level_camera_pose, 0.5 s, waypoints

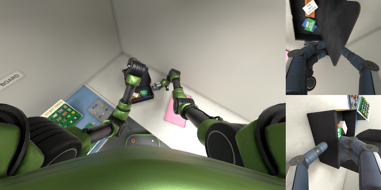R 105 827 484, -85 47 -25, -45 -88 -13, 25, tips 0 -22 146, 12 20 146, -12 20 146. L -51 584 494, 4 93 36, -41 -32 86, 29, tips 0 24 146, 12 -22 147, -12 -23 147. Base. Head 0 63. Camera 903, 0 89 45, 100 0 0
R526707371415547475455412487025t500500500i500500500m500500500 L487646373504593536459468586029t500500500i500500500m500500500 B500500500 E500500

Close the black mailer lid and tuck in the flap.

R526707371415547475454412487024t500500499 L488644382489591539475460588029 E501500
